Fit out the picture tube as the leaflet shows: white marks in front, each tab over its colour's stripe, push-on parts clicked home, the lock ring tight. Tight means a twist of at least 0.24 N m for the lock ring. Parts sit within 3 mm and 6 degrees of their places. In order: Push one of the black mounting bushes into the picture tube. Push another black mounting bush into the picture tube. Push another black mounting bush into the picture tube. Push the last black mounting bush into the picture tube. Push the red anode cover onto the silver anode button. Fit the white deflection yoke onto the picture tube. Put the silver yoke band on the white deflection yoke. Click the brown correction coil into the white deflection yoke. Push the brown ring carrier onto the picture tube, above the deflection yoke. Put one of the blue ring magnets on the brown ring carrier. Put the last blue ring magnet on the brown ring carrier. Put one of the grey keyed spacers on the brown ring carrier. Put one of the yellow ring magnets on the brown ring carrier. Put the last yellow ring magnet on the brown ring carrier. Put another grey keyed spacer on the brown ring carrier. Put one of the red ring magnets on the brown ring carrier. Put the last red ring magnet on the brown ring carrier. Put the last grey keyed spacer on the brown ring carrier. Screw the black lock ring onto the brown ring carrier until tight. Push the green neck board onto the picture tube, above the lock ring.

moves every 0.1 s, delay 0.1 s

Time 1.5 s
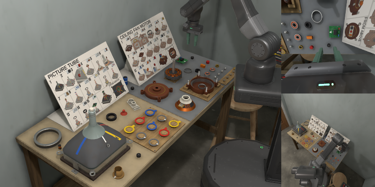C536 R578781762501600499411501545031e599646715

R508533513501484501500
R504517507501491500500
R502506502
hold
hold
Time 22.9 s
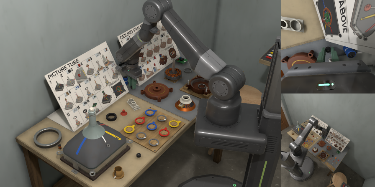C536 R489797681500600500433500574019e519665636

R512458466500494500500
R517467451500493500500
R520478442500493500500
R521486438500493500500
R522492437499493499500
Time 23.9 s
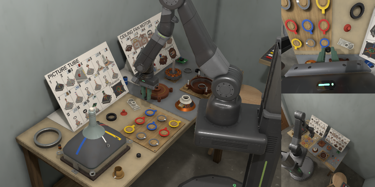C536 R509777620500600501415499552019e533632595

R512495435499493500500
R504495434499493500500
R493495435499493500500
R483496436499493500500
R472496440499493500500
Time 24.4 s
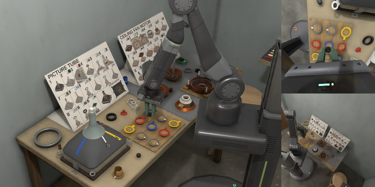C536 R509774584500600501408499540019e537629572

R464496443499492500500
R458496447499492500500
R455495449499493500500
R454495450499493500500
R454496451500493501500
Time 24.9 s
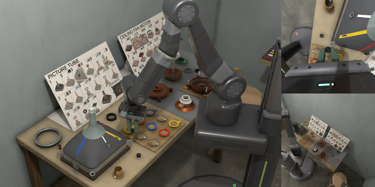C536 R489772558500600500404500528019e535632559

R455496451500493501500
R456496452499493500500
R456499452499493500500
R456503452500493501500
R459514455500493501500
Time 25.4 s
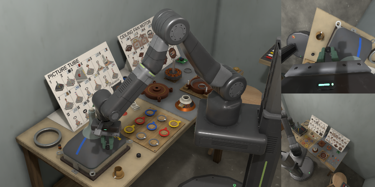C536 R464771531500600501401500515019e526643546

R464525461499493500500
R477529476499494500500
R491525490499496501500
R499513499
R501503501
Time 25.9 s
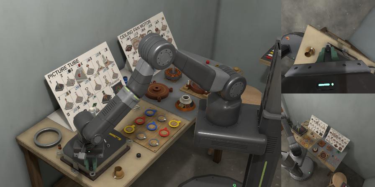C536 R451784516500600500400500504019e515660535

hold
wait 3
R501499502
R502499503
hold
R501499501
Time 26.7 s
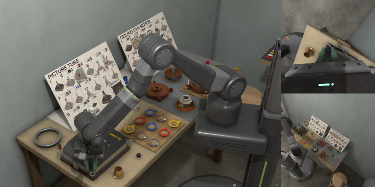C536 R451784516500600500400500505019e515660535

hold
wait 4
R502507500
R502514500
R502513500
R501509500
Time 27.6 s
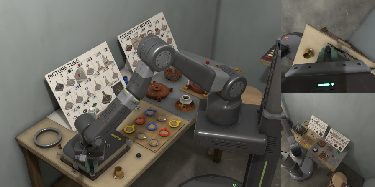C536 R451787516500600500400500505019e514662534

R501507501
R501509501
R501512501
R501515501
R501516500
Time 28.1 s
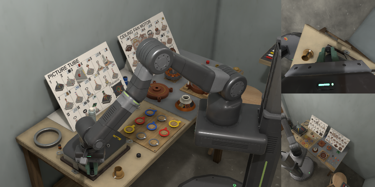C536 R451790516500600500400500504019e512664533

hold
hold
hold
R501506501
R501497501
R501496501
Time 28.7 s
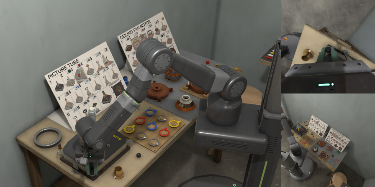C536 R451790516500600500400500505019e512664533

hold
R501495500
hold
hold
R501495501500500500511
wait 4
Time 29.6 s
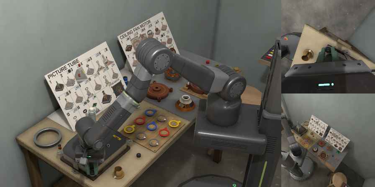C536 R451789516500600500400500505030e513663534

hold
R501501500
hold
hold
hold
R501494501
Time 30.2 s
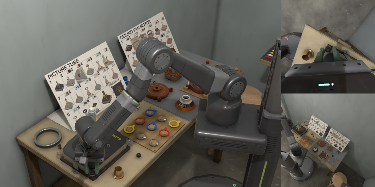C536 R451789516500600500400500505030e513663533

R502486501500501500500
R506471503500506500500
R512461507500511500500
R526463516500514500500
R539472524500516500500
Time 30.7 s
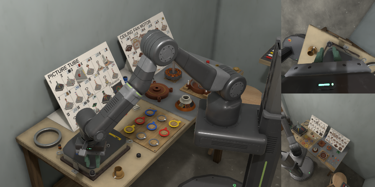C536 R454778517500600500401500513030e518655536

R547485529500517500500
R551496531500517500500
R551503532500516500500
R549506534500516500500
R546508537500516499500
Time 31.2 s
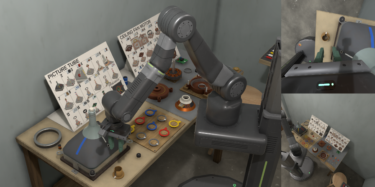C536 R478772533499600500410500543030e532638545

R541512539500516499500
R530527533500517500500
R519540525500516500500
R510538514500512500500
R504527506500508500500
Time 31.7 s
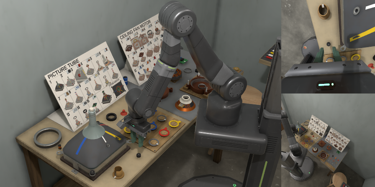C536 R498786551500600500429500571030e527641548

R502513501
R501503500500501500500
hold
hold
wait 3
R500510500
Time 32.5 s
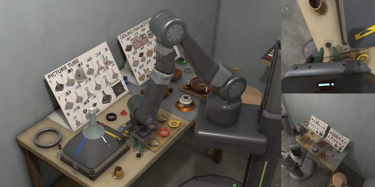C536 R498791552500600500433500574030e524644547

R500520500
R500519500
R501513500
R501509501500499500500
R501506501
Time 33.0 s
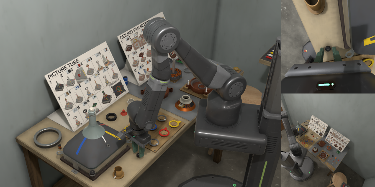C536 R498799552500600500433500574030e518651543

R501502501500500500500
hold
hold
R500499500500500500471
hold
hold
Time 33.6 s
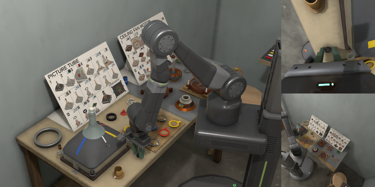C536 R498801552501600500432500574030e517652543

hold
hold
hold
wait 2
R501496501
R501490501500502500500
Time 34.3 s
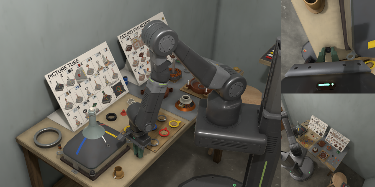C536 R498800552501600500432500574019e518651543

R498478504500508500500
R494467510500516500500
R487464521500522500500
R480468530500525500500
R481483526500520500500
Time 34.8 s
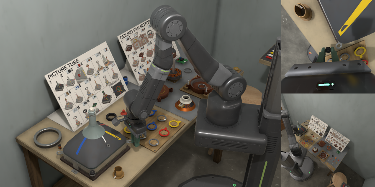C536 R492785560500600499459501591019e525640555

R488497518501513500500
R495502508501506500500
R499501502500502501500
hold
hold
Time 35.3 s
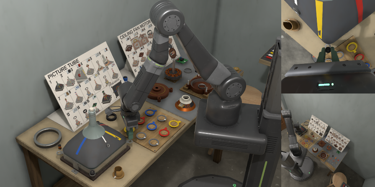C536 R488784564500600500471500596019e524640558

hold
hold
hold
hold
R501500500
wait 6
R501507501500500499500
R501515501
R501515500
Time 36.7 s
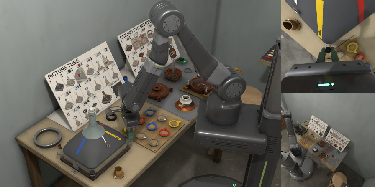C536 R488787564501600500470500596019e521643558

R501511500
R501510500
R501512501
R501512501
hold
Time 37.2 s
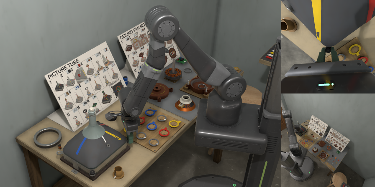C536 R488790564500600500470500595019e519645557

hold
R501505501
R501498501
R501497501
hold
hold
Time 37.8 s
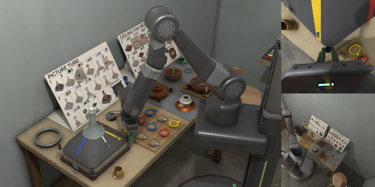C536 R488790564501600500470501596019e519645557

R501497501500500500511
hold
hold
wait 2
R501499500
hold
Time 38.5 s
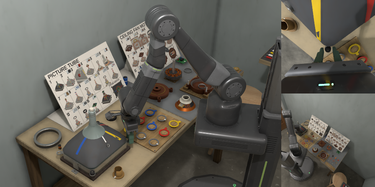C536 R488789564501600500470500596030e519644557

hold
hold
R501493501
R501487504500501500500
R501480521500507500500
R500475539500513500500
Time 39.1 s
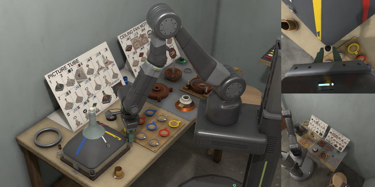C536 R488787565501600500471500596030e521642558

R499474553500516500500
R499477559500518500500
R499479560500519500500
R499479560500519500500
R499479561501518500500
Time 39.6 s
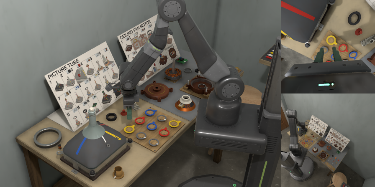C536 R487774592501600499501501600030e528634578

R499479561501518500503
R499480561501518500500
R499480561501519500500
R499480560501519500500
R499479560501518501500
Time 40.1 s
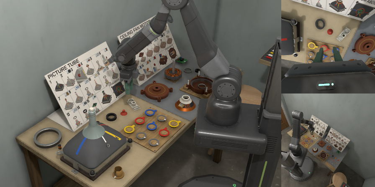C536 R486762629500600499539501592033e535632599

R497479561504518506500
R496479562509518511500
R496479563513518515500
R495479564515518516500
R495478565517519516500
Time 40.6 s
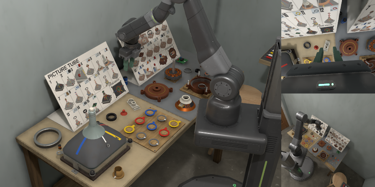C536 R484752660487599511565500576033e541630607

R496478562518518515500
R498482547515513511500
R498488530511509507500
R498494514
R499498503502501501500
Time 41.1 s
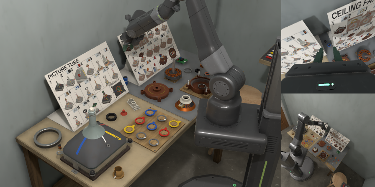C536 R483742689473587542584500554033e544631613

hold
hold
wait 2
R501499498
R501499497
hold
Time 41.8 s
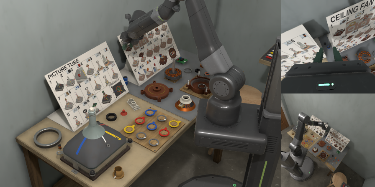C536 R482742690473586543585500553033e544631613

hold
hold
R501500499
R501504499e500505500
R501511499e501512500
R501517499e501518500
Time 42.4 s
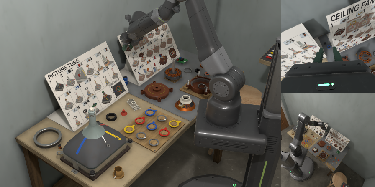C536 R482743690473586543585500553033e544631613

R501521499e500521501
R501525499e498523502
R501524499e498523502
R501521499e500521501
R501519499e500520500
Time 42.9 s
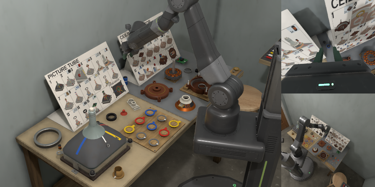C536 R482757690473586543585500553033e543645614

R501517499e501519500
R501517499e501519500
R500519499e500520500
R500520499e500521500
R501519499e501521500
